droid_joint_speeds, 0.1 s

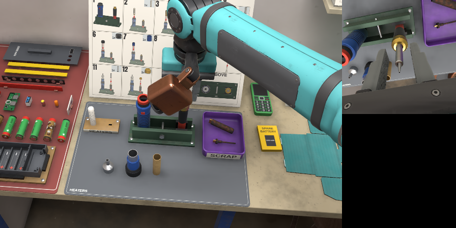R joints 4 7 93 0 79 -146, 732 -43 158, 0 0 -100, -61 -79 0, 32. Camera 291 373 814, 49 -42 -77, -60 -80 5

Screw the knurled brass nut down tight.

[-0.01, 0.01, 0.09, 0.00, -0.10, -0.43, 0.71]
